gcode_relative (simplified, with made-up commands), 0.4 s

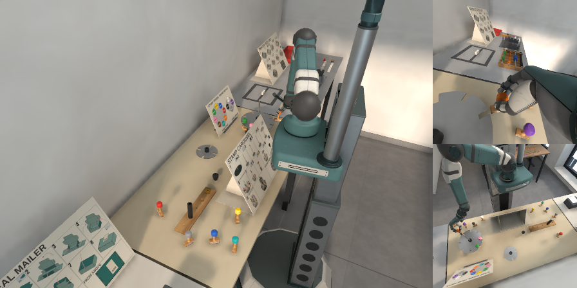R 201 -533 135, 45 -17 -88, -36 -93 0, 19, tips 15 28 124, 24 61 126, 7 64 125. Base. Camera 59 1140 1139, 24 -76 -61, -95 -31 1

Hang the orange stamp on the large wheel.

G91 G1 X0.1 Y-0.3 Z-4.7 A0.0 B0.0 C0.0 S4.7
